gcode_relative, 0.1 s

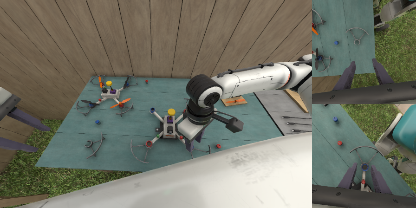R 225 -190 88, -22 -11 -97, -44 90 0, 45. L 336 329 181, 0 0 -100, -98 20 0, 55. Base. Camera 142 -16 515, 58 -14 -80, -23 -97 0

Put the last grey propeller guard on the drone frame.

T1 G91 G1 X13.3 Y-15.6 Z11.4 A0.3 B-0.8 C-4.9 S44.6
T2 G91 G1 X3.4 Y-14.7 Z-19.1 A0.0 B0.0 C-3.1 S55.3
